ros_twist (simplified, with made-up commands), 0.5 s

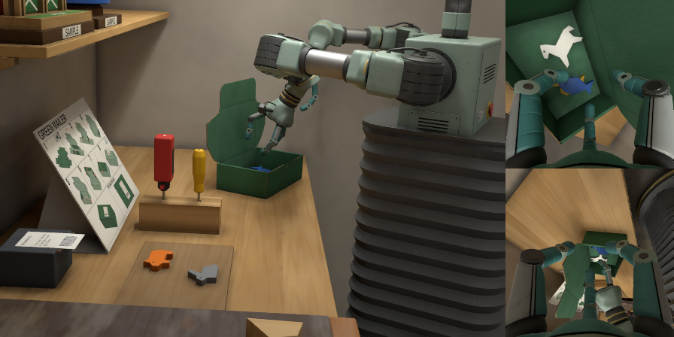R 563 -282 1072, 22 33 -92, -86 51 -2, 53, tips 0 -34 147, 30 17 147, -30 17 146. L 560 -64 977, 47 11 -87, 85 21 48, 71, tips 0 44 146, 38 -22 146, -37 -21 146. Base. Camera -312 1636 1438, 45 -85 -27, -88 -48 5

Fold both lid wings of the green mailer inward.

right_twist: {linear: {x: 0.049, y: 0.033, z: 0.023}, angular: {x: -0.01, y: -0.31, z: 0.83}}
right_gripper: {position: 0.039}
right_thumb: {thumb_x: 0.000, thumb_y: 0.013, thumb_z: -0.002}
right_index: {index_x: -0.017, index_y: -0.010, index_z: -0.002}
right_middle: {middle_x: 0.015, middle_y: -0.007, middle_z: -0.002}
left_twist: {linear: {x: -0.015, y: 0.166, z: 0.102}, angular: {x: -0.28, y: 0.15, z: -0.72}}
left_gripper: {position: 0.058}
left_thumb: {thumb_x: 0.000, thumb_y: -0.012, thumb_z: -0.001}
left_index: {index_x: -0.013, index_y: 0.007, index_z: -0.001}
left_middle: {middle_x: 0.013, middle_y: 0.006, middle_z: -0.001}
cmd_vel: {linear: {x: 0.000, y: 0.000}, angular: {z: 0.000}}
